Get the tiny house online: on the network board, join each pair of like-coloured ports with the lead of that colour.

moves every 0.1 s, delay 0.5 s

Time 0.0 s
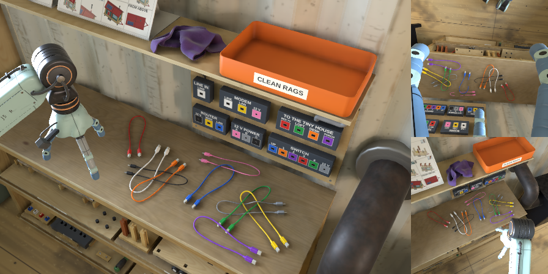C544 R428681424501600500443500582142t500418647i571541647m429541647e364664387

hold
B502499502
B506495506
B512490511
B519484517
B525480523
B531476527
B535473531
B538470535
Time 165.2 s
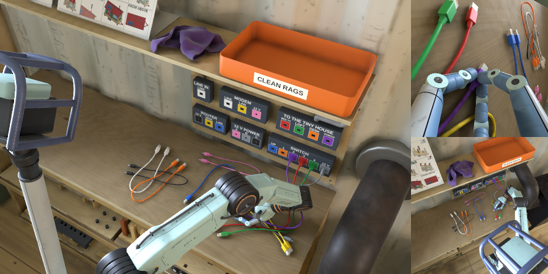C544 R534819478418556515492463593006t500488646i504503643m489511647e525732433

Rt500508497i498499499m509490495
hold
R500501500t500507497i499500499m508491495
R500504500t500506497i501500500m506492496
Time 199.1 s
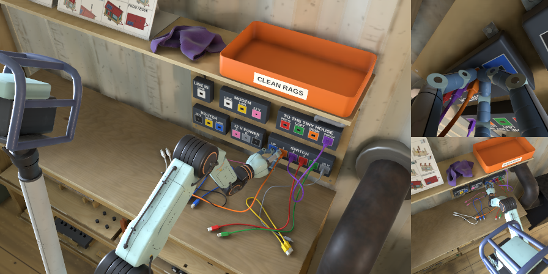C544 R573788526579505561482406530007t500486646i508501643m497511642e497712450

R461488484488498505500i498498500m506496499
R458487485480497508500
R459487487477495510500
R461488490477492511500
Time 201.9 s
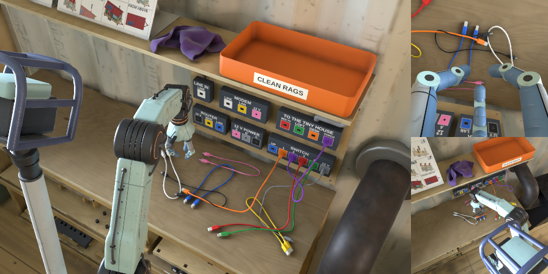C544 R482766507507600495434509575030t500477647i520511647m480512646e464676429

hold
hold
R502501500
R509505498501502503500
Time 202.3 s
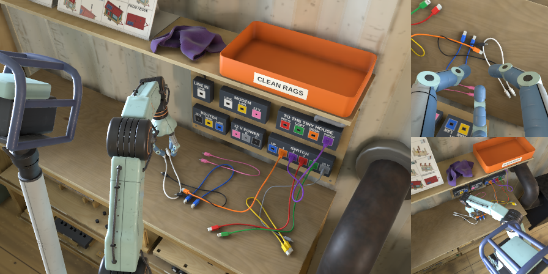C544 R471763507515598486430521569030t500477647i520512647m480512646e458677433

R517510496502505507500
R522516494503509512500
R523521493504513516500
R521523493505515519500
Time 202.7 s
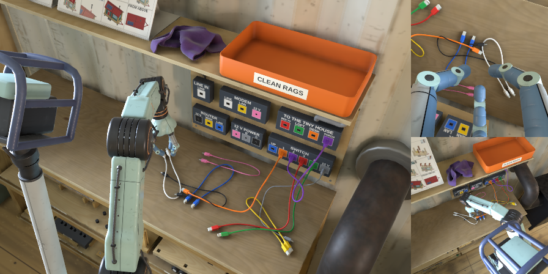C544 R471763507515598486430520569030t500477647i520512647m480512646e458677433

R518522493505515520500
R516521493505515519500
R516520494505516519500
R515519494504516519500
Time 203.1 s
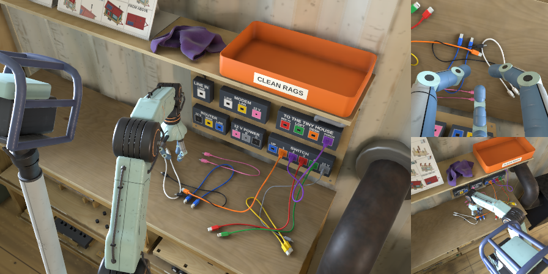C544 R478768505500599489436509576030t500477647i520512647m480512646e462677432

R514520494505515519500
R514521495505515519500
R514522495505516519500
R514524495505516519500
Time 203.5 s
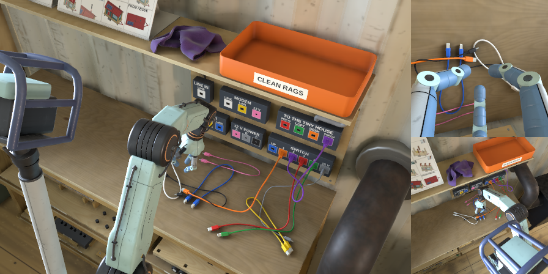C544 R485778502470595499456487589030t500477647i520512647m480512646e472679432

R512526494505515519500
R511530495505514519500
R509533497504513517500
R503531500503509510500
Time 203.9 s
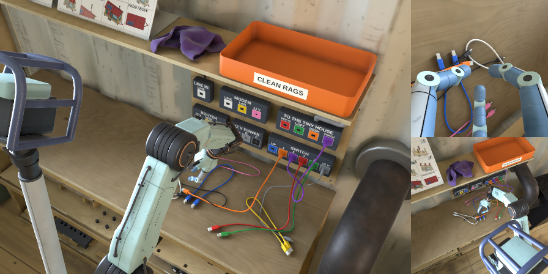C544 R490787500445582515484471594030t500477647i520512647m480512646e483684433

R498525501501504504500
R497514501
R498505501
hold
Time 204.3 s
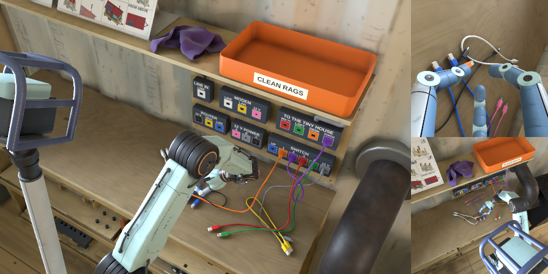C544 R495798499430563534514464592030t500477647i520512647m480512646e496694435

hold
R495503502499507499500
R490507503499514498500
R488508502498516497500
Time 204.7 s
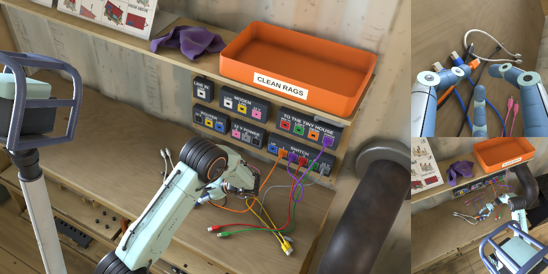C544 R495807499428557540521464591030t500477647i520511647m480512646e502702438

R488508502498515497500
R488508505499510498500
R488509508
R492510508
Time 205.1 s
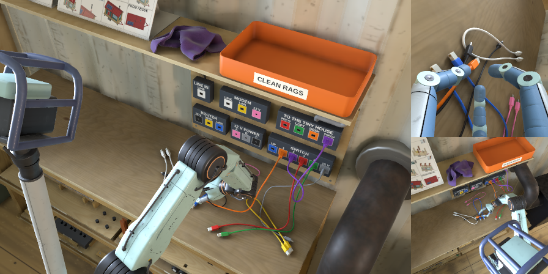C544 R494808500432558544528464589030t500477647i520512647m480512646e502701438

R495510505
R496510503
R497510502
R499507502t500495502
